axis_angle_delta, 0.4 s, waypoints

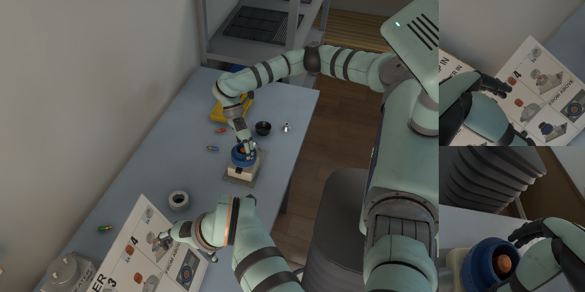R 432 -143 107, 0 -1 -100, -67 74 0, 70, tips 12 -3 104, 20 79 106, 5 79 106. L 382 326 308, 0 0 -100, -100 0 0, 81, tips 13 10 103, 18 -89 104, 3 -90 105. Base. Camera 168 637 990, 28 -63 -73, -93 -37 -4

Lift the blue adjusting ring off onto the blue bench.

right position: 0.0 -0.1 0.0; rotation: 0.00 0.00 -1.00 45.7; gripper: 6.9; thumb: 0.1 0.1 0.0; index: 0.0 0.0 0.0; middle: 0.0 0.1 0.0
left position: 0.0 0.0 0.0
base: 0.0 0.0 0.0
